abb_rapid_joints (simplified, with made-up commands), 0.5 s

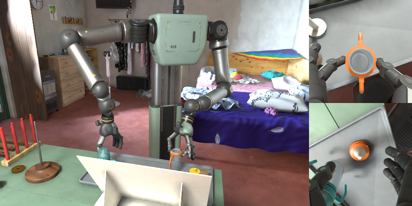R joints 71 81 -123 113 -42 -21 -14, 284 -436 90, 0 0 -100, -61 79 0, 92, tips 0 -58 146, 23 53 147, 0 52 147, -23 52 147. L joints 9 12 -56 98 -18 -57 116, 412 -129 100, 35 -45 -82, -79 -61 -1, 52, tips 0 36 145, 23 -78 145, 0 -33 146, -23 -78 145. Torso joints 893. Base. Camera 1285 -505 645, -91 27 -31, 28 96 1
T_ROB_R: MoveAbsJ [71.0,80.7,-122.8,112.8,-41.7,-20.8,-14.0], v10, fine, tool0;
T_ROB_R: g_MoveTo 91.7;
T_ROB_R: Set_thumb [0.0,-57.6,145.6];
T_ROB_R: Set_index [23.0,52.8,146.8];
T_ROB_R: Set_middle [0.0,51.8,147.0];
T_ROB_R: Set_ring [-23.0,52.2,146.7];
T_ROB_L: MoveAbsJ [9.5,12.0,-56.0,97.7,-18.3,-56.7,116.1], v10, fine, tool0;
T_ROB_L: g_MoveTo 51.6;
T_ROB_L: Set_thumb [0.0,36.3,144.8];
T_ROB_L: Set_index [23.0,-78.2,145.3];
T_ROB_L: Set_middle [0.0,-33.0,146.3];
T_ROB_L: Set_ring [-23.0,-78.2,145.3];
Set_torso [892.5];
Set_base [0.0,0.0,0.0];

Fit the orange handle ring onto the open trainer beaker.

T_ROB_R: g_MoveTo 86.8;
T_ROB_R: Set_thumb [0.0,-53.0,145.6];
T_ROB_R: Set_index [23.0,51.6,146.8];
T_ROB_R: Set_middle [0.0,51.5,147.0];
T_ROB_R: Set_ring [-23.0,51.3,146.7];
T_ROB_L: MoveAbsJ [9.7,11.5,-56.0,96.8,-18.4,-57.1,116.0], v10, fine, tool0;
T_ROB_L: g_MoveTo 36.8;
T_ROB_L: Set_thumb [0.0,30.2,145.7];
T_ROB_L: Set_index [23.0,-82.2,143.3];
T_ROB_L: Set_middle [0.0,-20.9,145.2];
T_ROB_L: Set_ring [-23.0,-82.1,143.3];
Set_base [0.1,0.1,0.0];
